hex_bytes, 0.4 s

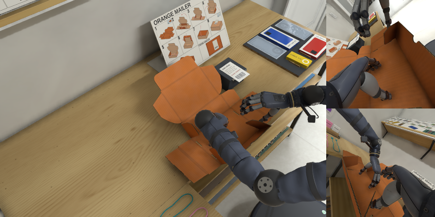R 341 903 725, -56 83 1, -83 -56 0, 85, tips 13 -4 124, 21 97 125, 4 96 125, -13 97 121, -28 98 106. L 213 988 700, 1 100 2, -58 2 -81, 86, tips 16 4 124, 21 -96 125, 4 -97 125, -12 -97 122, -28 -97 106. Base. Camera 1855, 0 76 65, 100 0 0

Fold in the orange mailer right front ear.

9C47B69348C17BB8852678138077FD80080080080080080080080080080080080080080080080080080042E7F17F07F7800800800800800800800800800800800800800800800
